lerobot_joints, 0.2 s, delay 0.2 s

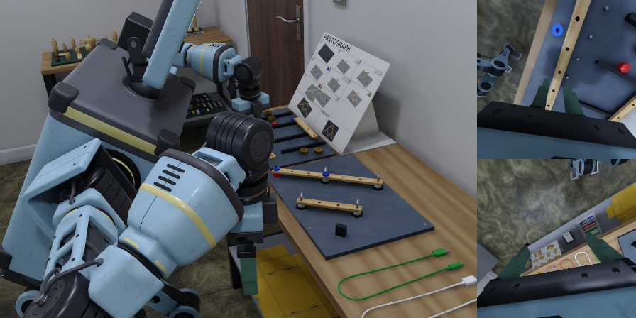R joints 146 81 -82 125 -67 114 -130, 349 -384 231, 0 -1 -100, 0 100 -1, 110. L joints 97 99 -71 127 89 -83 -31, 338 468 41, 0 0 -100, 85 52 0, 28. Torso joints 342. Base. Camera 386 -996 744, -6 88 -48, 100 3 -8
{"right_j1.pos": 146.0, "right_j2.pos": 80.9, "right_j3.pos": -81.8, "right_j4.pos": 125.3, "right_j5.pos": -67.1, "right_j6.pos": 113.6, "right_j7.pos": -130.5, "right_grip.pos": 100, "left_j1.pos": 96.6, "left_j2.pos": 99.3, "left_j3.pos": -71.3, "left_j4.pos": 126.8, "left_j5.pos": 89.5, "left_j6.pos": -83.0, "left_j7.pos": -30.5, "left_grip.pos": 25, "t1.pos": 342.1, "forward.pos": 0.0, "left.pos": 0.0, "turn_left.pos": 0.0}

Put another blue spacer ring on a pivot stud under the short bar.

{"right_j1.pos": 146.1, "right_j2.pos": 80.9, "right_j3.pos": -81.7, "right_j4.pos": 125.3, "right_j5.pos": -67.0, "right_j6.pos": 113.7, "right_j7.pos": -130.5, "right_grip.pos": 100, "left_j1.pos": 100.2, "left_j2.pos": 102.1, "left_j3.pos": -72.6, "left_j4.pos": 127.2, "left_j5.pos": 91.3, "left_j6.pos": -84.7, "left_j7.pos": -18.5, "left_grip.pos": 25, "t1.pos": 341.5, "forward.pos": 0.0, "left.pos": 0.1, "turn_left.pos": 0.0}
